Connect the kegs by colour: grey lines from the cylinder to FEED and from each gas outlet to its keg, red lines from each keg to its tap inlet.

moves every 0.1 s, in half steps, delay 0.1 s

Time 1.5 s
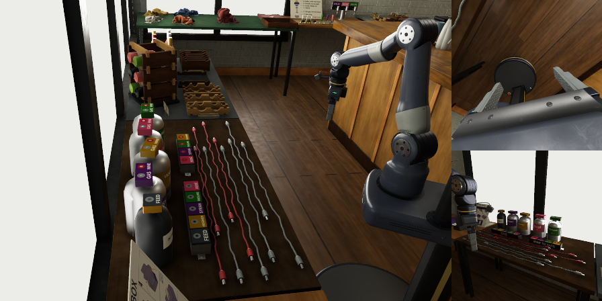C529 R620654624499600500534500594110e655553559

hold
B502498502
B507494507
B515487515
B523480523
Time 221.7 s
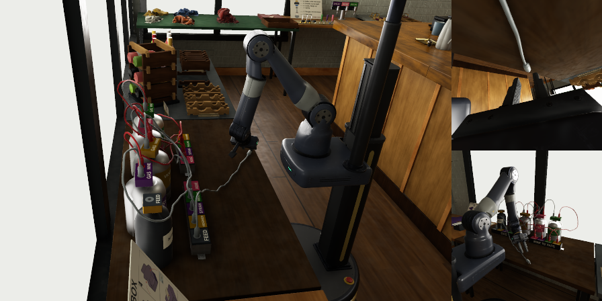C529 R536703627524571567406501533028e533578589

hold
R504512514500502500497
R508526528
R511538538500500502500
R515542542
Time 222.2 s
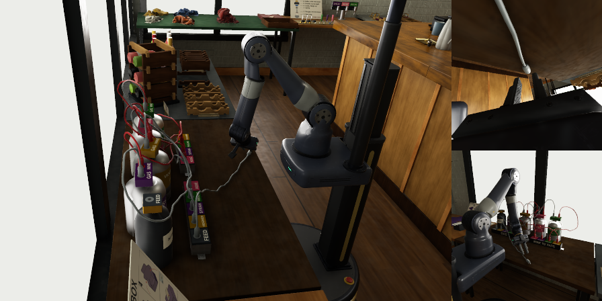C529 R537706630524571566406501534025e531580591

R514536532
R508526520
R504518512
R502510506
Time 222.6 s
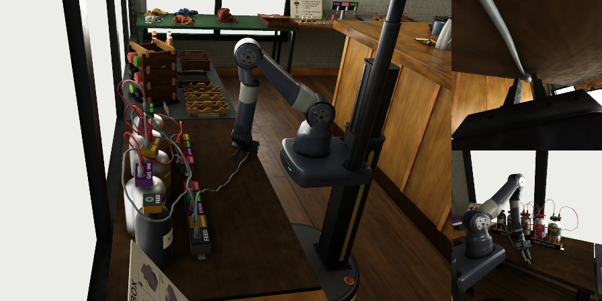C529 R539714637524571567406500534025e525588597

R502506502
R500502500500500500475
hold
hold
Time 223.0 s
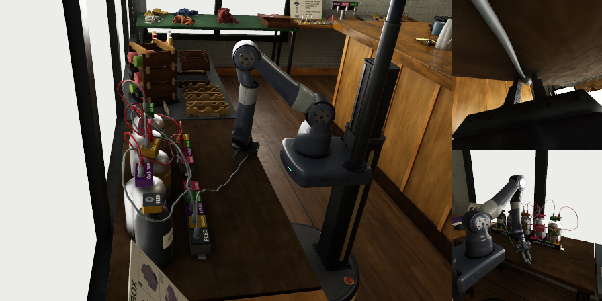C529 R539715637524570567406500534023e524589598

hold
hold
hold
R500476496496502502500
R498448484492508504500
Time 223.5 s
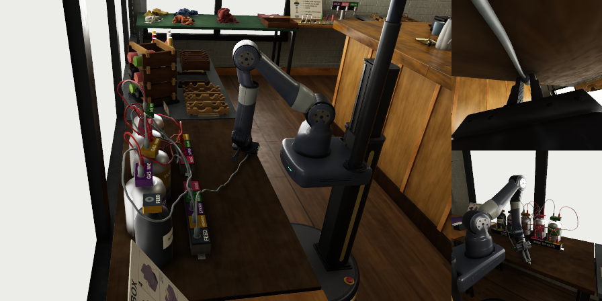C529 R539715637524570567406500534016e524589598

R493432454484514508500
R485430422476518510500
R479436400472520512500
R475444390472520514500
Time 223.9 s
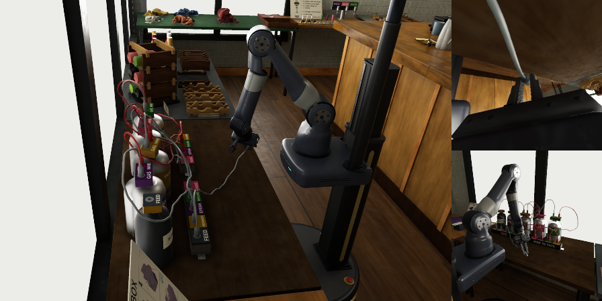C529 R537702627525579556409499542016e538572595

R476450386474520514500
R476448382474520516500
R474448382474520516500
R474448382474520518500
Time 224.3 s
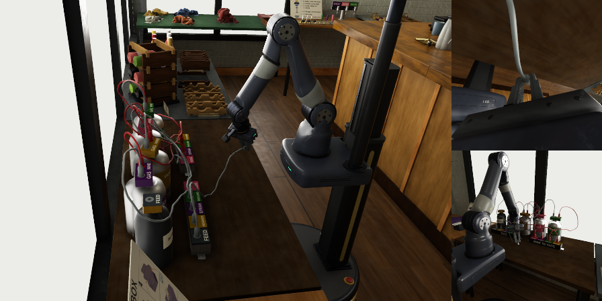C529 R531690603522591536417499555016e555561588

R474448382474522518500
R474448384476520520500
R474448382476520522500
R474448382476520522500
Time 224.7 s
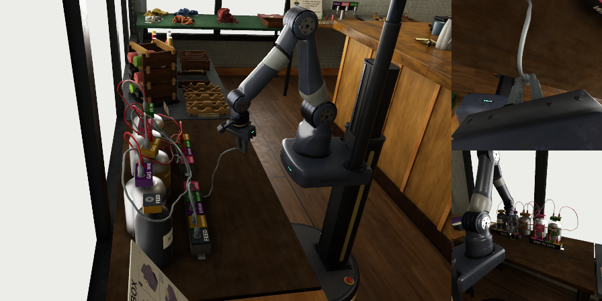C529 R526679577513598516426499567016e568555585

R474446384478520522500
R474446384480520522500
R472446384480520524500
R472448384480520526500
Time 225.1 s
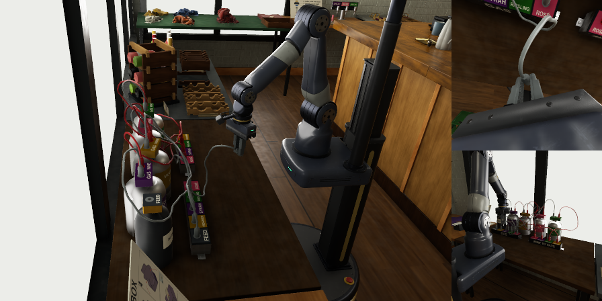C529 R520667551498600499437499578016e577552584

R472446382482520526500
R470448384482520526500
R462452385484520526500
R449458393486518524500
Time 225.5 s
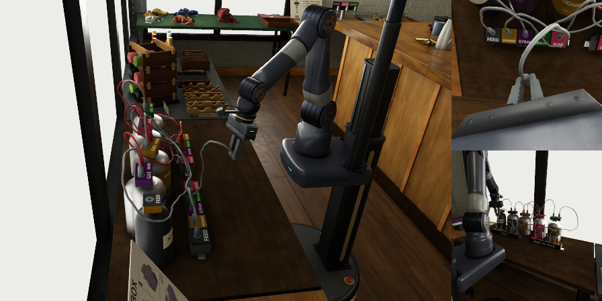C529 R514655525478597488450499587016e580552580

R431468395488516524500
R419476403490516524500
R415478405490516524500
R413478405490514524500
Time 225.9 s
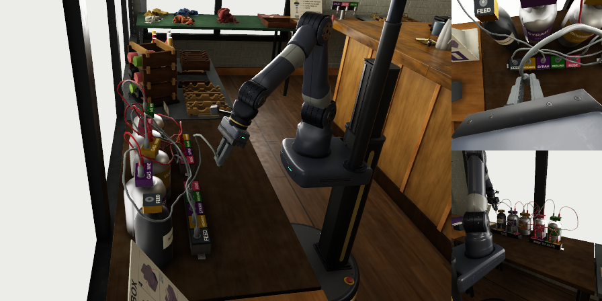C529 R500648502460590484462499593016e574557568

R413478407492514524500
R413478407492516524500
R409480413494514524500
R405484423494512522500
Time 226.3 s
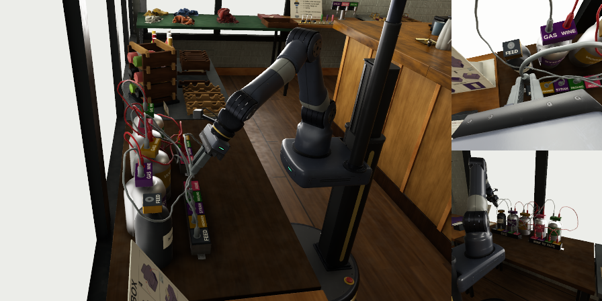C529 R481643480443581484473500596016e565568553

R403492447496510518500
R406498471498508514500
R426500487
R450500495500502506500
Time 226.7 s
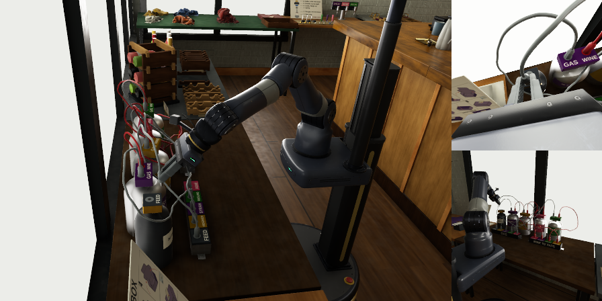C529 R461642467432572487481500598016e554585540

R476500502
R494498502
hold
hold
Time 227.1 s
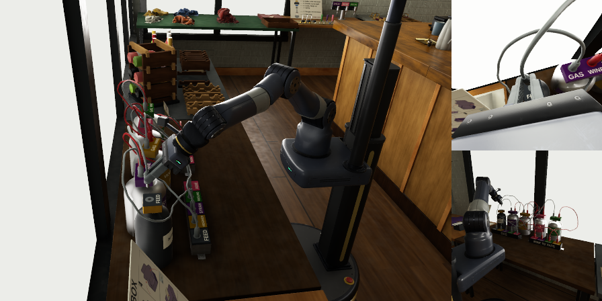C529 R454642466430571488482500598016e550591538

hold
hold
hold
R502496504
hold
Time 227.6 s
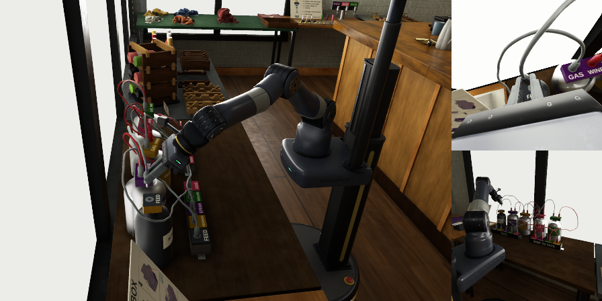C529 R454642466430571488482500598016e550591538

hold
hold
R506514502
R510530500
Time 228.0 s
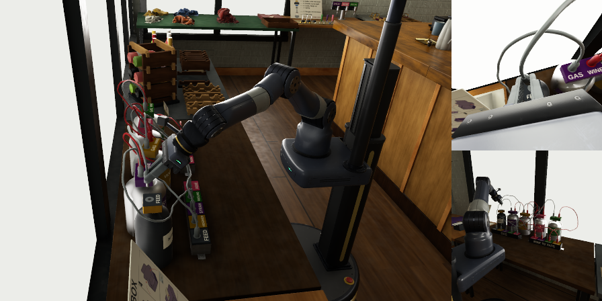C529 R454642467430571488482500598016e550591538

R508536500
R506534500
R504526502
R502518502
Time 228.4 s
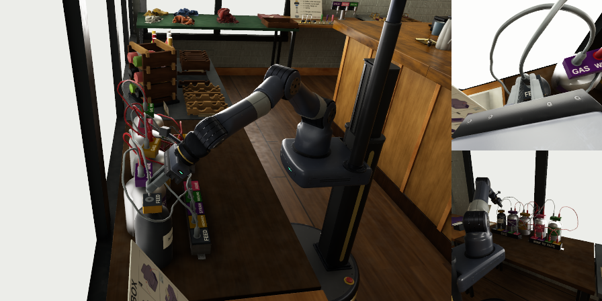C529 R455650466430571488482500598016e550592537

R502514502
R502514502
R502508502
hold
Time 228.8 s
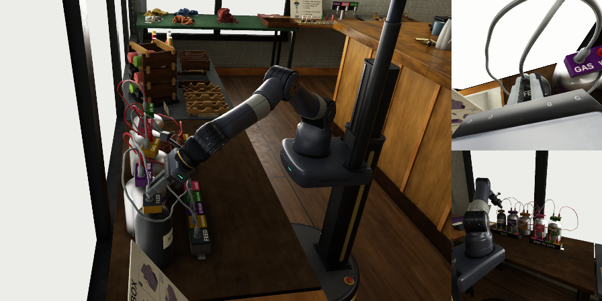C529 R455653466430570488482500598016e549593537

hold
R504514502
R504526502
R504532502
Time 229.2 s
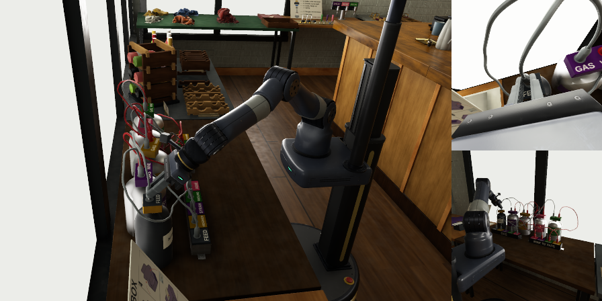C529 R455655466430570488482500598016e549593537

R504532502
R504536502
R504540500
R504538500
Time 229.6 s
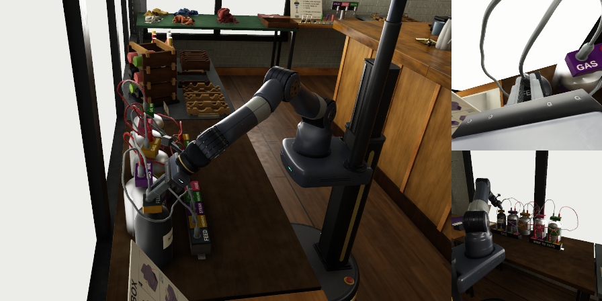C529 R455657466428568487482500598016e549593536

R504532500
R504518500
R504504500
R504498502
R504492502
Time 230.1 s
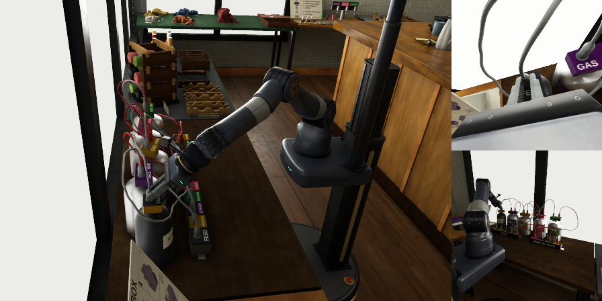C529 R455657466429570488482500598016e549594536

hold
hold
R502496504
hold
hold
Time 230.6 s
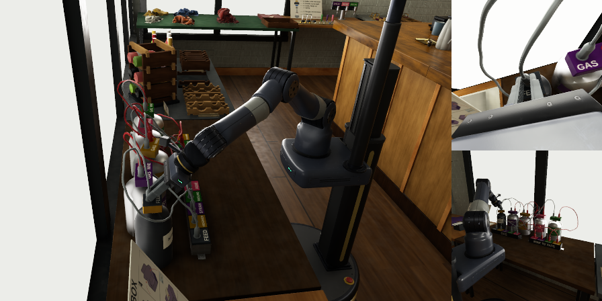C529 R454657466430571488482500598016e549594537

hold
R502498502
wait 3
R502498504500500500512
hold
hold
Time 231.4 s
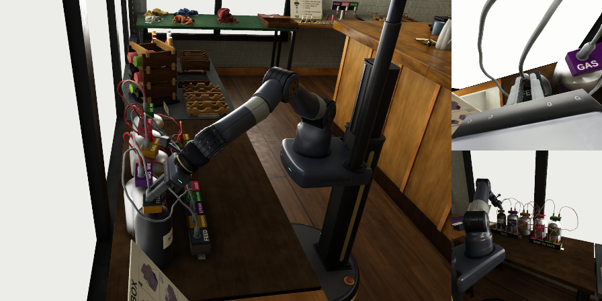C529 R454657467430571488482500598022e549594537

hold
R506492502
R522476504
R544460507
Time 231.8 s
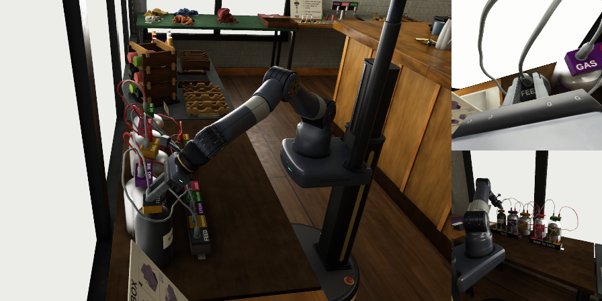C529 R455656467430571488482500598028e549593537

R572454513
R592460519
R606474523
R608490523
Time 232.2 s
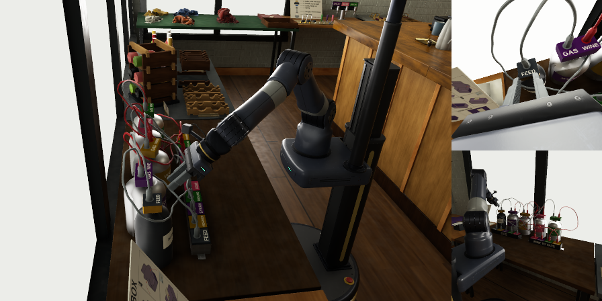C529 R472647469430570487482500598028e559580541

R608496523
R612496524
R610496523
R610496523
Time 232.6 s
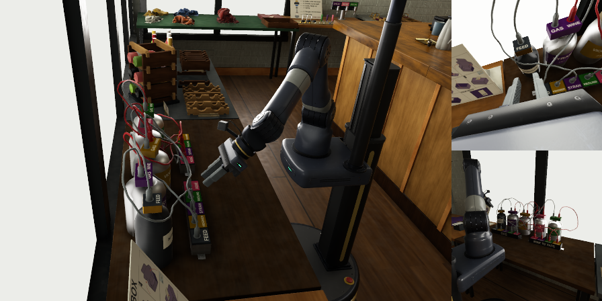C529 R496646474430570487482500598028e572568548

R608494523
R606492523
R598490521
R582490517
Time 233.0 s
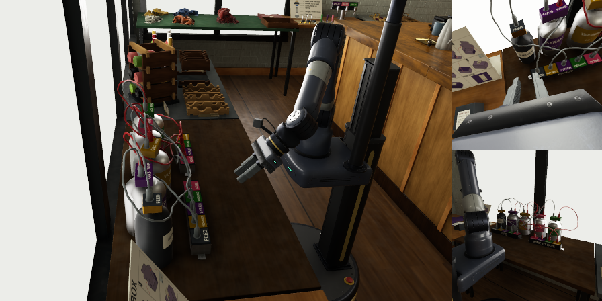C529 R522645479430570487482500598028e586559556

R562492513
R542494509
R520496506
hold
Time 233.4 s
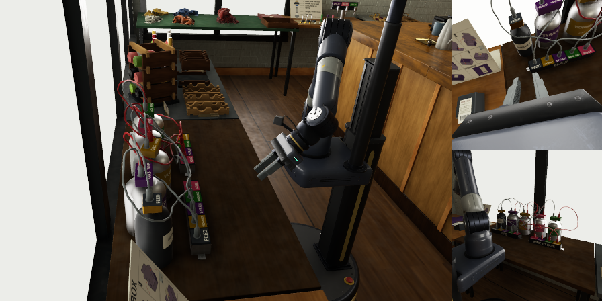C529 R532643481430571488482500598028e590557559

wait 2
R500500502
hold
R500502502
hold
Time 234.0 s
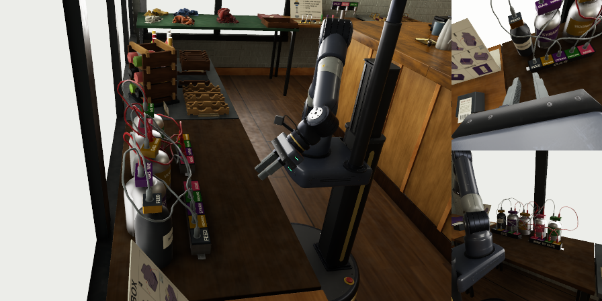C529 R532643481430571488482500598028e590557559

hold
hold
hold
hold
